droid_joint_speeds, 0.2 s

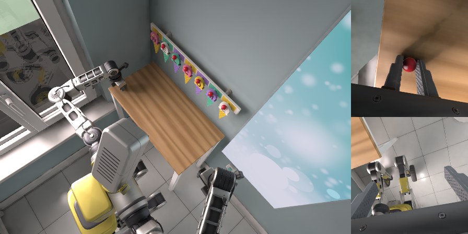R joints -11 141 46 94 145 -105 39, 330 -233 286, 0 0 -100, 0 -100 0, 110. L joints 97 105 -86 110 90 -93 12, 304 513 14, 14 2 -99, 12 -99 0, 22. Torso joints 157. Base. Camera 98 -226 1178, 29 32 -90, 84 -54 8

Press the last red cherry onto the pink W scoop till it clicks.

[0.00, 0.00, 0.00, 0.00, 0.00, 0.00, 0.00, 0.00, 0.10, 0.01, 0.26, 0.02, 0.07, -0.17, 0.01, 1.00, 0.000, 0.000, 0.000, 0.00]
